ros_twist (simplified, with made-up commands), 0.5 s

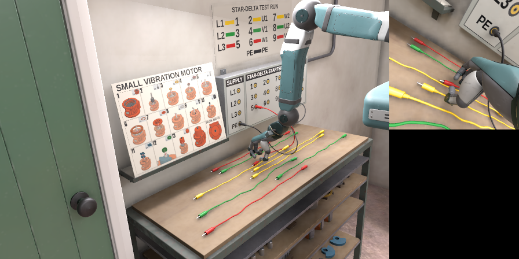R 572 67 896, 2 17 -99, 99 -13 0, 11, tips 17 28 106, 18 65 108, 7 43 75. Camera -183 1025 1472, 72 -61 -33, -66 -74 -9

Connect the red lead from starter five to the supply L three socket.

twist: {linear: {x: 0.049, y: -0.005, z: -0.044}, angular: {x: 0.01, y: 0.00, z: -0.04}}
gripper: {position: 0.011}
thumb: {thumb_x: 0.000, thumb_y: 0.000, thumb_z: 0.000}
index: {index_x: 0.000, index_y: 0.000, index_z: 0.000}
middle: {middle_x: 0.000, middle_y: 0.000, middle_z: 0.000}
